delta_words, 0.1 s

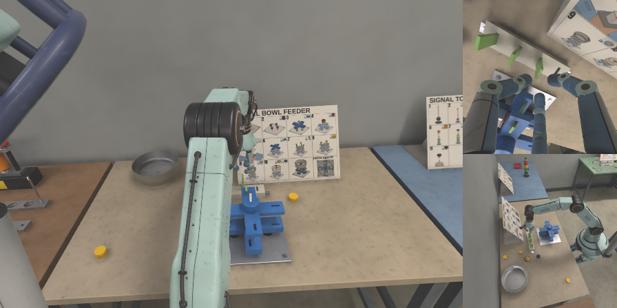R 15 579 807, 0 100 1, 100 0 2, 28, tips 0 -22 147, 19 11 147, -19 11 147. Base. Camera 718, -3 54 84, 100 5 0

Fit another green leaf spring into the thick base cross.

R down 5 tipaway 0 open 1i500500500m500500500 B500500500
